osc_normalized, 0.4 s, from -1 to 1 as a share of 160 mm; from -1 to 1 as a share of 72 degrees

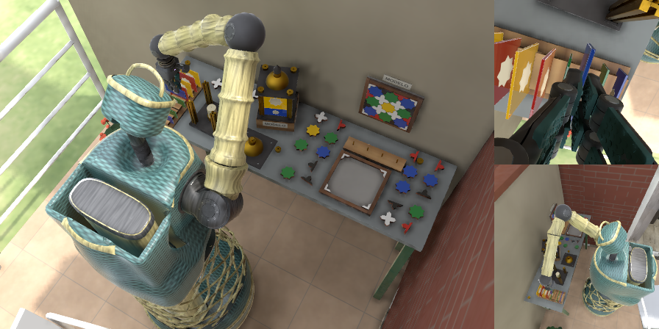R 481 254 160, 1 0 -100, -100 0 -1, 3. Base. Camera -401 -694 1678, 40 29 -87, 49 -87 -6

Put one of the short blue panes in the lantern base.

[0.227, -0.464, 0.264, -0.002, 0.006, -0.007, 0.99, 0.000, 0.000, 0.000]
